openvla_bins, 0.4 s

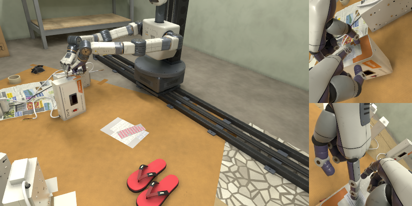R -561 -194 1385, -9 87 49, -24 46 -86, 47, tips 15 4 124, 15 90 124, 6 44 74, -10 40 66, -21 39 60. L -464 -166 1353, 13 88 46, 90 9 -43, 0, tips 33 -78 95, 27 -144 97, 5 -40 64, -10 -38 59, -22 -38 55. Base. Camera 962, 7 -83 -55

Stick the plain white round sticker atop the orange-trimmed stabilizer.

127 130 125 128 128 128 125 128 128 128 128 128 128 128 128 128 128 128 128 128 128 128 128 130 126 128 128 128 0 128 128 128 128 128 128 128 128 128 128 128 128 128 128 128 128 128 128
